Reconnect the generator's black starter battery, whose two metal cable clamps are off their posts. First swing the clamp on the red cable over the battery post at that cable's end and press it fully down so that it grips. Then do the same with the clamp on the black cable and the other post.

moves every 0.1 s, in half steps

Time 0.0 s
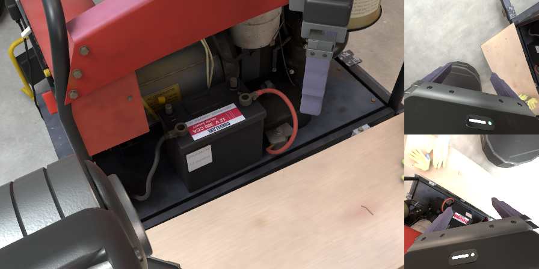C549 R532607363500600500469500405110e587512304 L483610272500600500531500595110e524516202

R500498498500500500460 L500498498
R500504502500508502460
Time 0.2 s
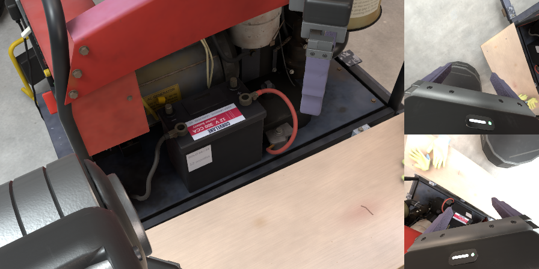C549 R532607363500600500469500405110e587512304 L483610272500600500531500595110e524516202

R499512510501518508460
R498522518501530512500
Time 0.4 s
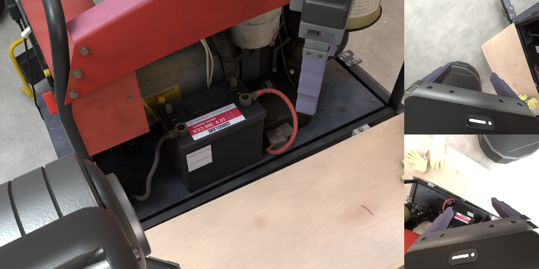C549 R532608364498600500463499407109e587512304 L483610272500600500531500595110e524516202

R496530526501542516460
R495538532500552520460
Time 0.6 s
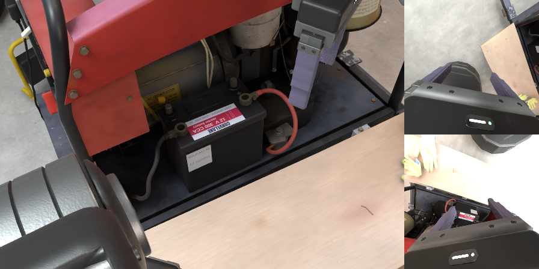C549 R531613368490600501445495417086e586513305 L483610272500600500531500595110e524516202

R496544538498558524464
R498548542493564528500
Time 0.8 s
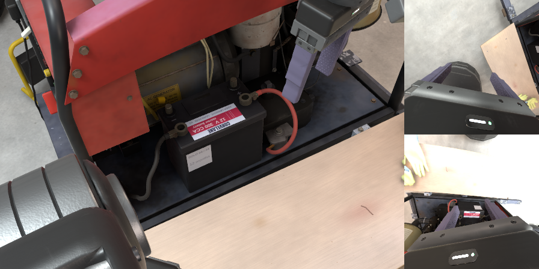C549 R530617371484599502432491427073e586513307 L483610272500600500531500595110e524516202

R496550544489568529500
R498548546487568531500
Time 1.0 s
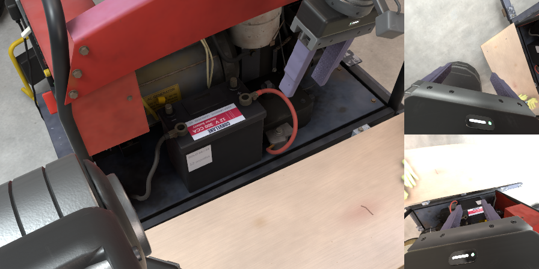C549 R530624377472596504415477453055e584515310 L483610272500600500531500595110e524516202

R498548548483566531500
R497548550479564530500
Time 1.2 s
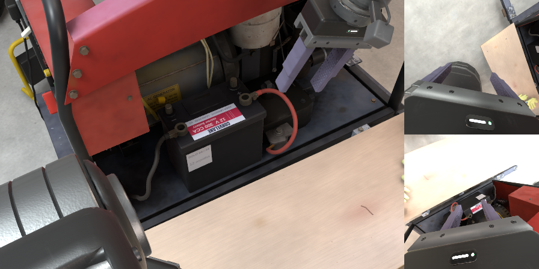C549 R529630383462592505409464478055e583518314 L483610272500600500531500595110e524516202

R497546552477564532500
R497546550475562532500
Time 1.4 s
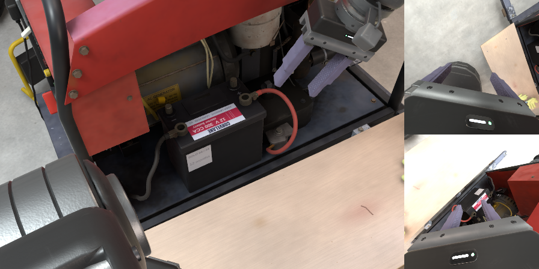C549 R529635389453588507412453504055e581522319 L483610272500600500531500595110e524516202

R497544552471560533500
R495544552469560533500
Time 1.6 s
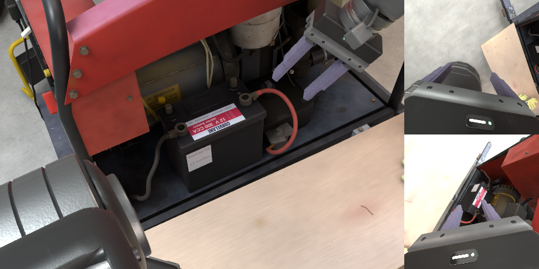C549 R529641395445583508422445529055e580527325 L483610272500600500531500595110e524516202

R495544552465558535500
R493544554463554535500
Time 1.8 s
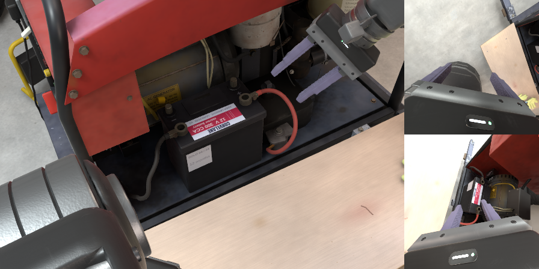C549 R528645399439578509433442548055e580534331 L483610272500600500531500595110e524516202

R493544556461552535500
R489542553456550536500
